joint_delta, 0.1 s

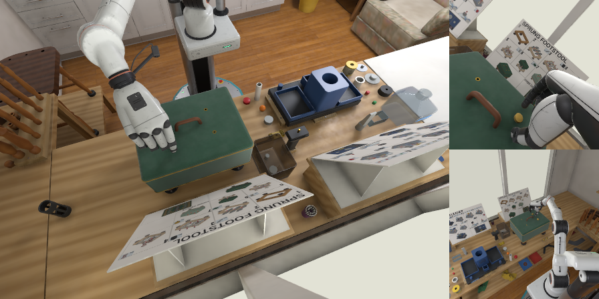R joints 33 37 68 27 58 -84, 762 -291 251, 12 3 -99, 96 25 13, 31, tips 21 28 177, 21 100 178, 9 62 105, -14 57 94, -31 56 84. Torso joints 515. Base. Camera 1123 -218 798, -44 13 -89, 33 94 -2

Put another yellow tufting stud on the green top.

R493514458460530525497t500504500i500500500m500500500r500500500l501500501 B500500500
